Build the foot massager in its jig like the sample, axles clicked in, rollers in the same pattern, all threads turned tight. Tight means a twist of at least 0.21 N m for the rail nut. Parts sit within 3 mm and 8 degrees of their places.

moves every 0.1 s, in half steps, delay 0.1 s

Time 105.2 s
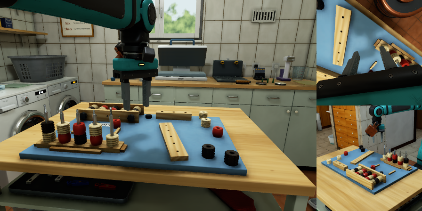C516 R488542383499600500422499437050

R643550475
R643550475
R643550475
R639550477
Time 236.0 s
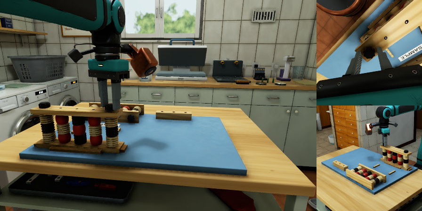C516 R467541386500600500413500549038

R500498498500362500500
R500498498500362500500
R500498496500362500500
R500498498500362500500
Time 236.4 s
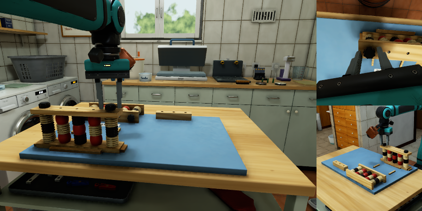C516 R467541386500600500404500473038

R500498498500364500500
R500498498500364502500
R500498498500362502500
R500498498500362502500
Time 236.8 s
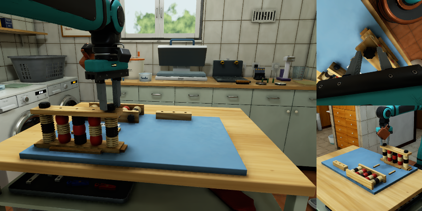C516 R467541386501600500451500413038

R498498498500362500500
R498498498500362500500
R498498498500362500500
R500498498500386500500
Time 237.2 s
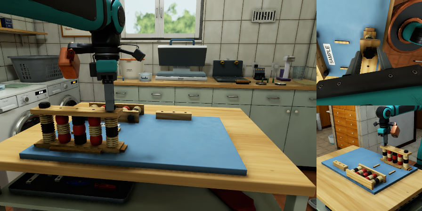C516 R467541386500600500527500404038

R500498498500428500500
hold
hold
hold
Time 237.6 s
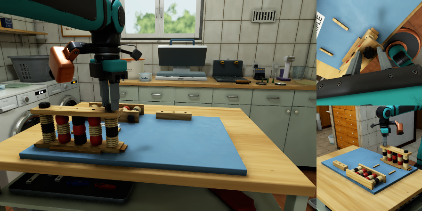C516 R467541386500600500571500430038

hold
hold
hold
R500500498
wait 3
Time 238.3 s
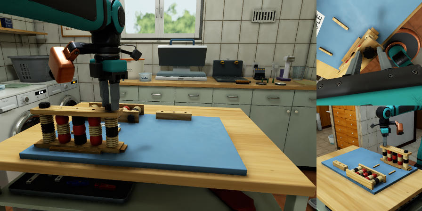C516 R467542386500600500571500429038

R500498498500500500462
hold
hold
hold
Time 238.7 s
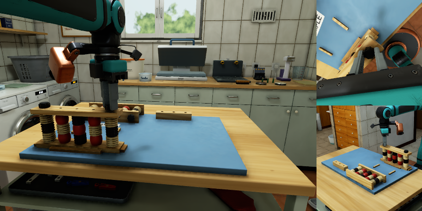C516 R467542386500600500571500429026

R500498498500506500500
R500498498500544500500
R500498498500586500500
R500498498500620500500
R500498498500632500500
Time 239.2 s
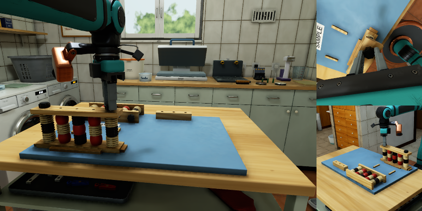C516 R467542386500600500549500413026

R500498498500636500500
R500498498500638500500
R500498498500638500500
R500498498500638500500
